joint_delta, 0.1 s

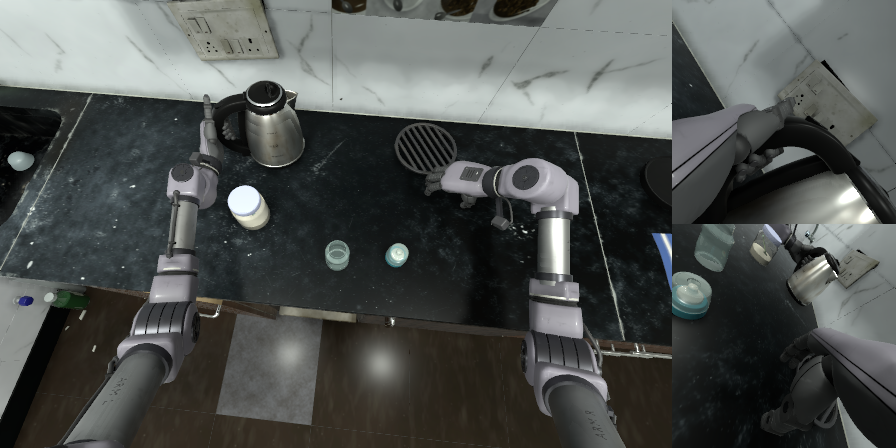R joints 23 25 81 -126 81 111, 553 -267 73, 15 -8 -98, 46 89 0, 75, tips 15 2 124, 25 92 126, 5 92 125, -15 92 122, -37 91 109. L joints 27 13 66 96 -16 8, 739 270 131, 67 -74 4, -74 -67 0, 0, tips 67 -94 80, 21 -36 72, 5 -36 66, -11 -35 65, -26 -36 76. Torso joints 502. Base. Camera 216 2 729, 36 1 -93, 3 -100 0

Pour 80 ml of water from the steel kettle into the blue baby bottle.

R501499499499500500500t500500500i500500500r500500500l500501499 L501495520405496610500t498498501i500499494m500496498r500499494l501503496 B500500500
